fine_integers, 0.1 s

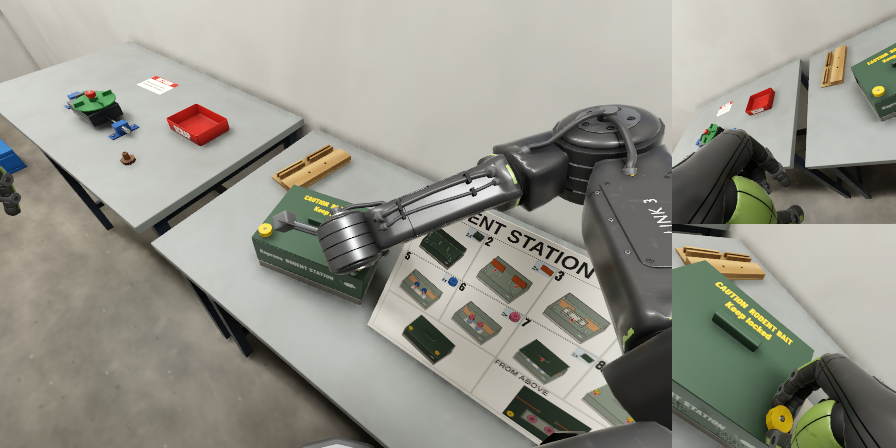R 428 -120 118, 1 1 -100, 83 -55 0, 18, tips 15 30 124, 23 63 125, 6 63 125, -9 40 59, -21 40 54. L 433 332 335, 0 0 -100, -94 34 0, 11, tips 15 -29 124, 15 -65 126, 6 -44 74, -10 -40 66, -21 -39 59. Base. Camera 98 -13 624, 64 -13 -76, -20 -98 0
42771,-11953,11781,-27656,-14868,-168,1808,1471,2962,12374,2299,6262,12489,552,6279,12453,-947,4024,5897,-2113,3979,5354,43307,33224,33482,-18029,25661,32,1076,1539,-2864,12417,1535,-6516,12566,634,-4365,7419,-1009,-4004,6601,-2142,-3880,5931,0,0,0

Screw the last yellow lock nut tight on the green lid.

42884,-12166,11734,-30329,-8428,-104,308,1663,5046,11678,2199,5281,12225,586,5412,12140,-951,4079,5725,-2104,4060,5228,43371,33156,33356,-18023,25655,39,1038,1535,-2838,12415,1513,-6528,12567,627,-4349,7406,-1016,-4005,6584,-2067,-3891,5848,22,0,1
